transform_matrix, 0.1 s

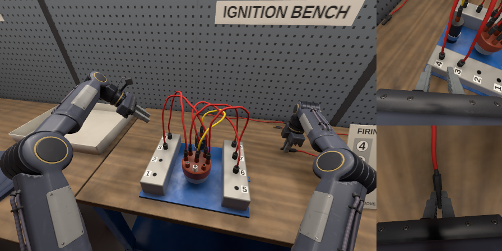R 604 -473 884, 1 -1 -100, -98 21 -1, 8. L 619 185 1058, 11 -69 -71, -99 -15 0, 28. Base. Camera 61 0 1433, 80 1 -60, 1 -100 0
right matrix: -0.209 -0.978 0.010 0.604 -0.978 0.209 -0.011 -0.473 0.008 -0.012 -1.000 0.884; gripper: 0.008
left matrix: 0.112 -0.988 0.107 0.619 -0.704 -0.155 -0.693 0.185 0.702 0.002 -0.713 1.058; gripper: 0.028
base: 0.000 0.000 0.000

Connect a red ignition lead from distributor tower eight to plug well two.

right matrix: -0.125 -0.990 0.066 0.607 -0.990 0.120 -0.067 -0.464 0.059 -0.073 -0.996 0.923; gripper: 0.001
left matrix: 0.111 -0.988 0.108 0.619 -0.703 -0.155 -0.694 0.189 0.703 0.002 -0.712 1.055
